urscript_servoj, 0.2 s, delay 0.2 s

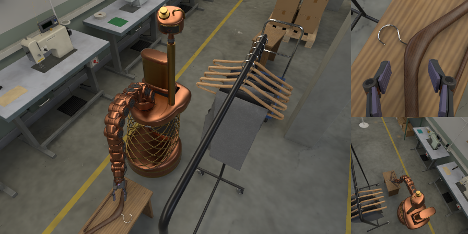R joints -16 23 5 25 157 10 1, 686 195 557, 57 31 -76, 48 -88 0, 60. Torso joints 465. Camera 1062 807 2095, -58 -31 -75, -47 88 1
servoj([-0.2845, 0.3976, 0.0845, 0.4384, 2.7401, 0.1670, 0.0253])
rq_move(96)
set_torso([0.465])

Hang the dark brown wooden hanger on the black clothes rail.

servoj([-0.3009, 0.4492, 0.0897, 0.4092, 2.7350, 0.1811, 0.0357])
